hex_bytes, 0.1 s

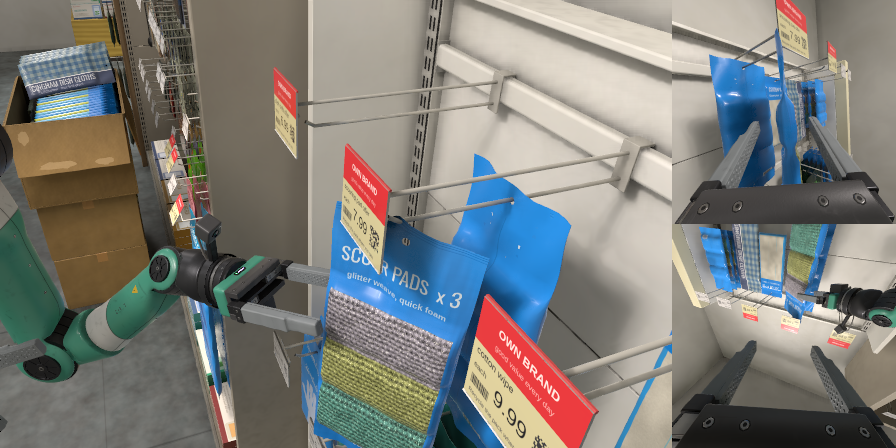R -302 431 365, 93 -36 4, -4 0 100, 80. L 6 404 462, 83 -23 -50, -52 0 -86, 72. Base. Camera 1752, 2 54 84, 100 -3 0

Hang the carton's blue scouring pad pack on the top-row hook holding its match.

8008008008008008000007FE80A8928008008001A6800800800
